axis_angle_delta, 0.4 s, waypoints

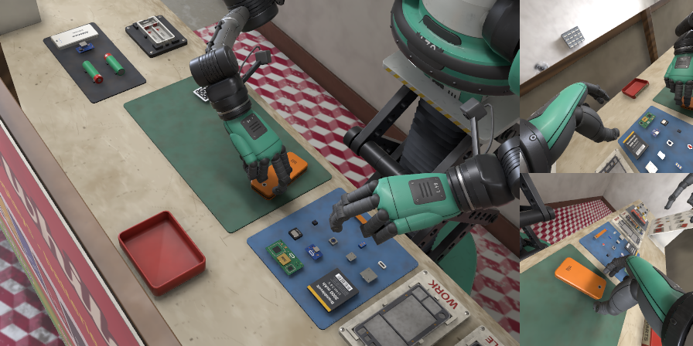R 452 -45 43, -1 0 -100, -19 98 1, 63, tips 15 10 125, 23 87 126, 6 88 125, -10 41 65, -22 39 59. L 478 214 204, 22 -33 -92, -87 36 -34, 63, tips 15 -10 125, 23 -87 126, 6 -88 125, -10 -40 65, -21 -39 59. Base. Camera 926 532 886, -42 -51 -75, -81 59 5

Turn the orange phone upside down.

right position: 0.0 0.0 0.0; gripper: 7.2; thumb: 0.0 -0.6 -0.1; index: 0.0 0.3 0.0; middle: 0.0 0.3 0.0; ring: 0.0 0.0 0.1; little: 0.0 0.0 0.1
left position: -0.9 -0.5 0.0; rotation: -0.53 -0.49 -0.69 26.6; gripper: 7.2; thumb: 0.0 0.6 -0.1; index: 0.0 -0.3 0.0; middle: 0.0 -0.3 0.0; ring: 0.0 0.0 0.1; little: 0.0 0.0 0.1
base: 0.0 0.0 0.0
